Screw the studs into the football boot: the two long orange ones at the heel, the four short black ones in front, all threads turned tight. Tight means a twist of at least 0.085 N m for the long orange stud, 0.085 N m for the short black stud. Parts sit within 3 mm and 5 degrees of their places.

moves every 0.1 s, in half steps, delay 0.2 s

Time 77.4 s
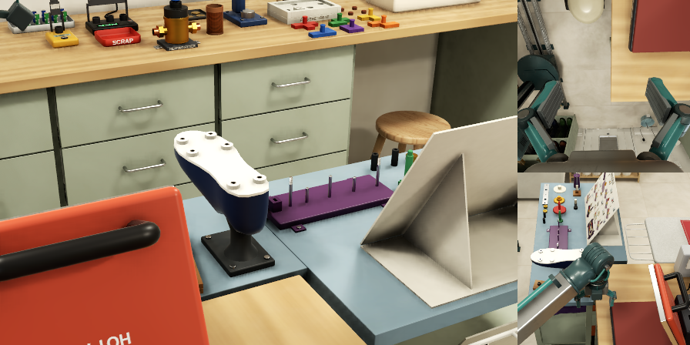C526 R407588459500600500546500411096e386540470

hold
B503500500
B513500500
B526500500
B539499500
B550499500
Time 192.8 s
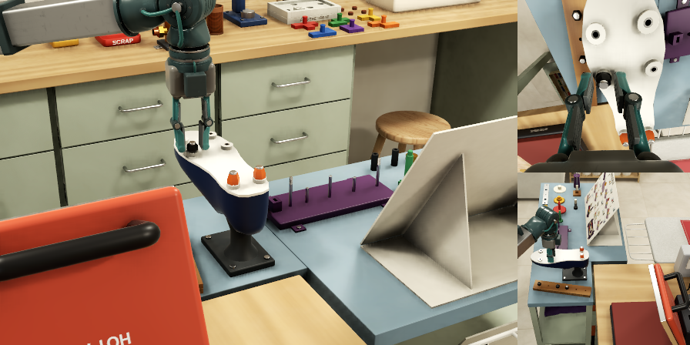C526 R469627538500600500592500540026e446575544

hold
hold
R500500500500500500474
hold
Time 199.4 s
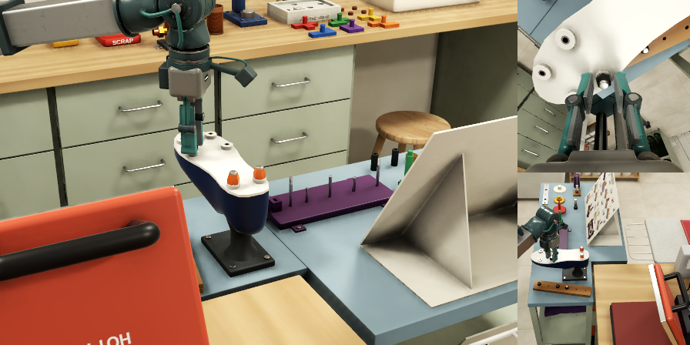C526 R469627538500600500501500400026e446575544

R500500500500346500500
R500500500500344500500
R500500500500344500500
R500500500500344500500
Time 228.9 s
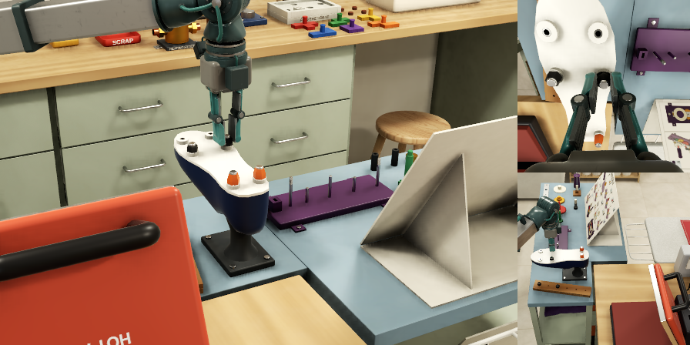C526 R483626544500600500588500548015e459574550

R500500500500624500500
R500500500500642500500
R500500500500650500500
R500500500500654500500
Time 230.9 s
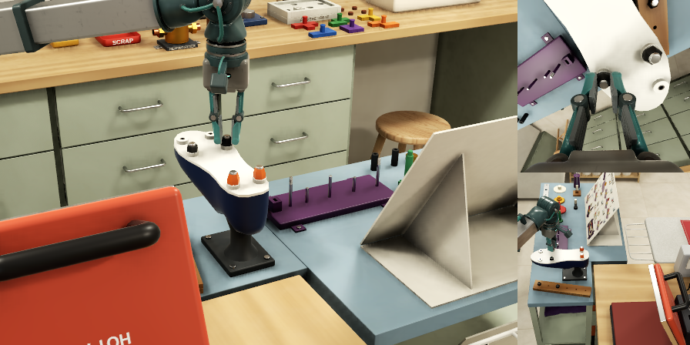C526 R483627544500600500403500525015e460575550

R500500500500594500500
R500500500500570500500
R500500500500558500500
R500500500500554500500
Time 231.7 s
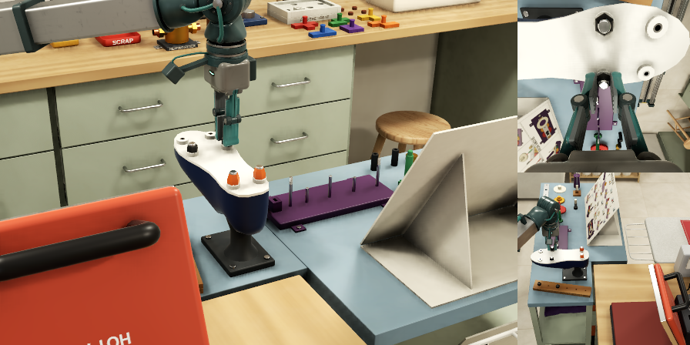C526 R483627544500600500460500592015e460575550

R500500500498558500500
hold
hold
hold
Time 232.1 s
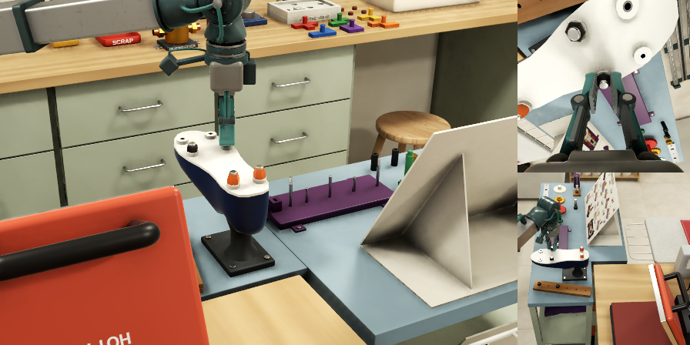C526 R483627544500600500498500600015e460575550

hold
R500500500500504500500
R500500500500510500500
R500500500500512500500
R500500500500512500500
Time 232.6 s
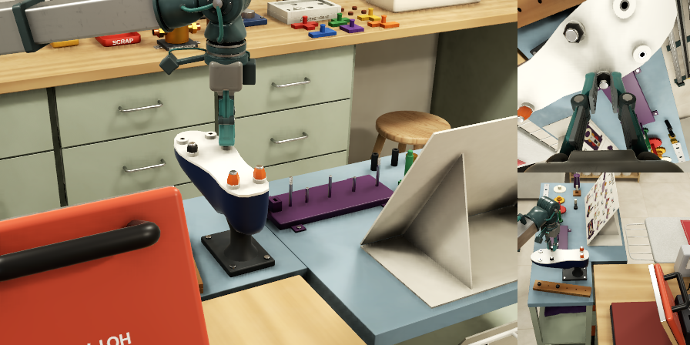C526 R483627544500600500500500600015e460575550

hold
hold
hold
hold
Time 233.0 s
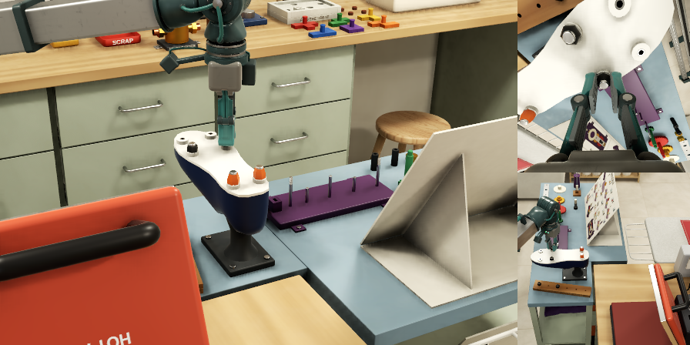C526 R483627544500600500506500600015e460575550

R500500500500500500510
hold
hold
hold
R500500500500486500500
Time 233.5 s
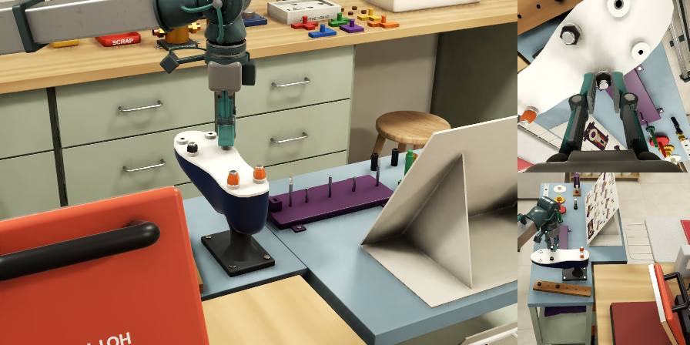C526 R483627544500600500506500600026e460575550

R500500500500460500500
R500500500500424500500
R500500500500390500500
R500500500500366500500
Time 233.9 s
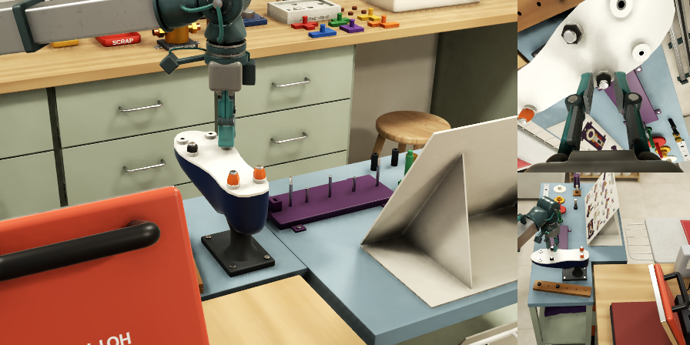C526 R483627544500600500496500600026e460575550

R500500500500352500500
R500500500500346500500
R500500500500346500500
R500500500500344500500
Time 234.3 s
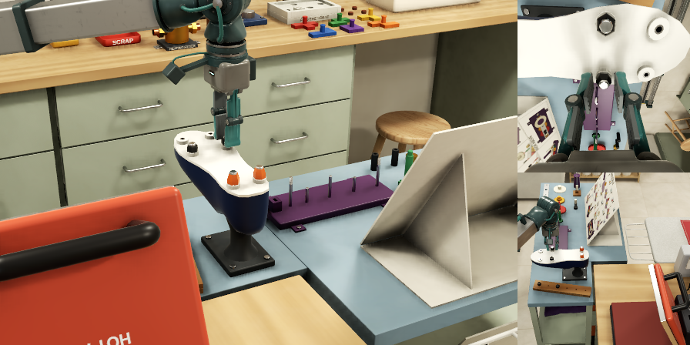C526 R483627544500600500433500574026e460575550

R500500500500344500500
R500500500500344500500
R500500500500344500500
R500500500500344500500
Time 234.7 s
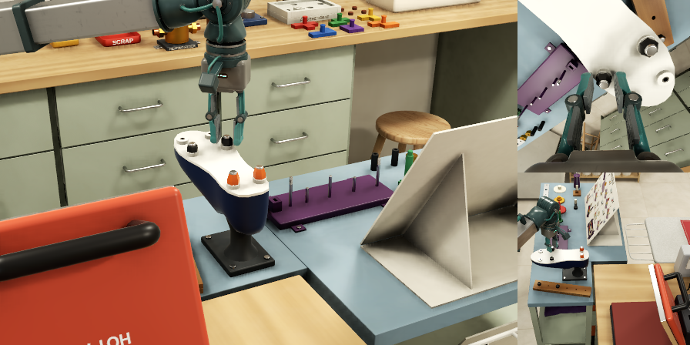C526 R483627544500600500400500500026e459575550

R500500500500344500500
R500500500500344500500
R500500500500346500500
R500500500500346500500
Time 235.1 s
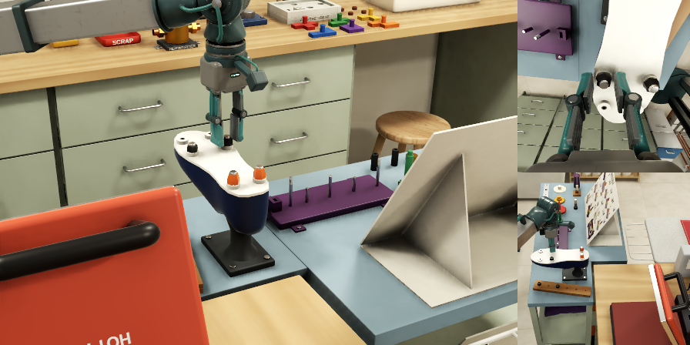C526 R483627544500600500433500426026e459575550

R500500500500344500500
R500500500500344500500
R500500500498344500500
R500500500498344500500
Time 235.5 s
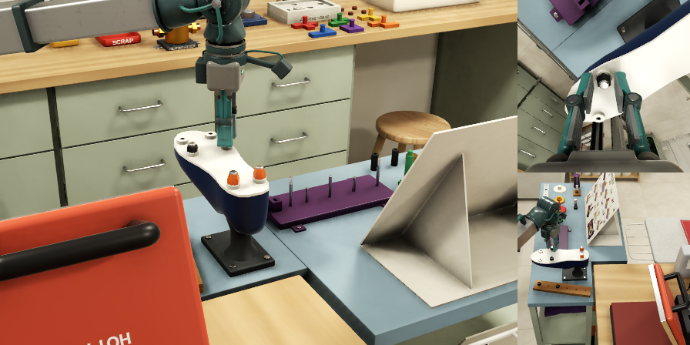C526 R483627544500600500509500400026e459575550

R500500500498344500500
R500500500500344500500
R500500500500344500500
R500500500500344500500
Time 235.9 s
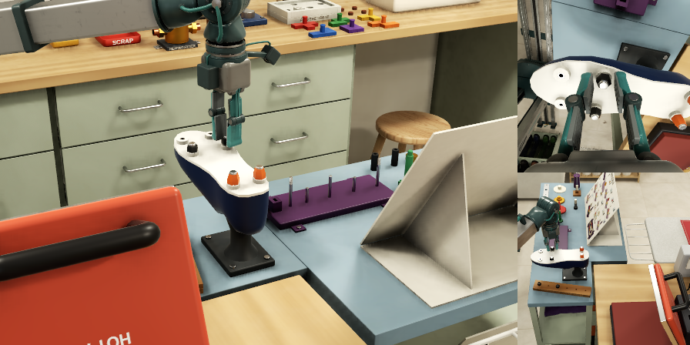C526 R483627544500600500580500440026e459575550

R500500500500344500500
R500500500500370500500
R500500500500414500500
hold
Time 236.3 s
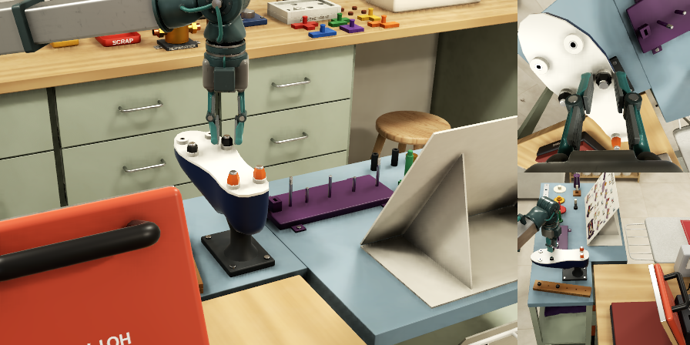C526 R483627544500600500598500518026e459575550

hold
hold
hold
hold
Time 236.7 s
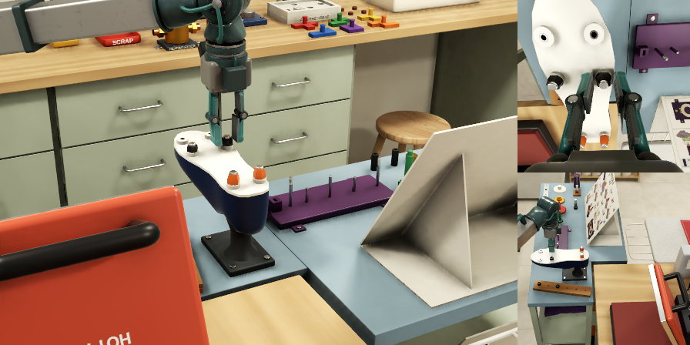C526 R483627544500600500590500544026e459575550

R500500500500500500474
hold
hold
hold
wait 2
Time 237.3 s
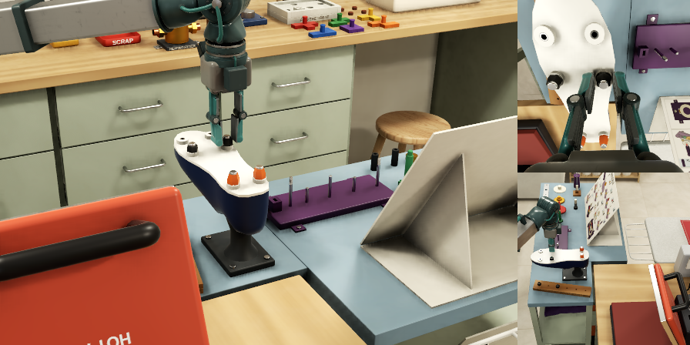C526 R483627544500600500590500544016e459575550

R500500500500514500500
R500500500498540500500
R500500500498574500500
R500500500500608500500
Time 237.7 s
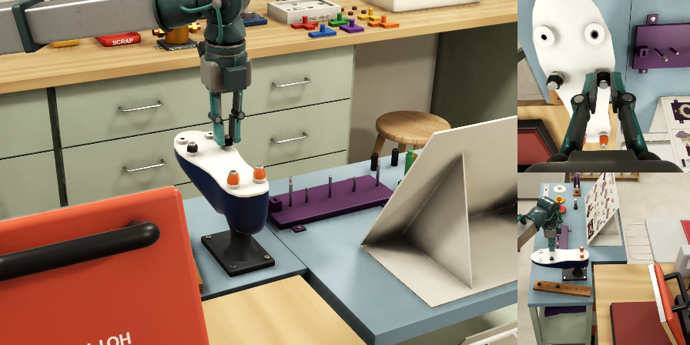C526 R483627544500600500591500542015e459575550

R500500500500632500500
R500500500500646500500
R500500500500652500500
R500500500500654500500
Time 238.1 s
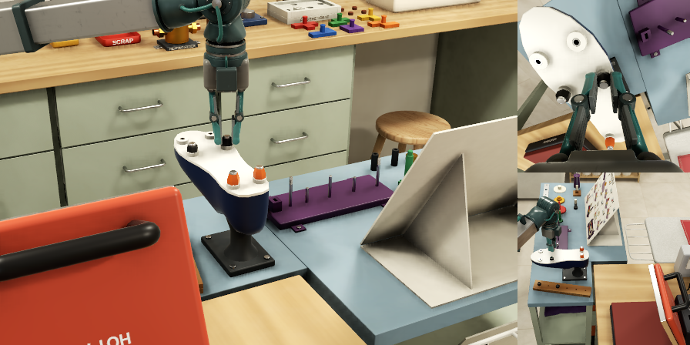C526 R483627544500600500599500487015e459575550

R500500500500654500500
R500500500500654500500
R500500500500654500500
R500500500500654500500
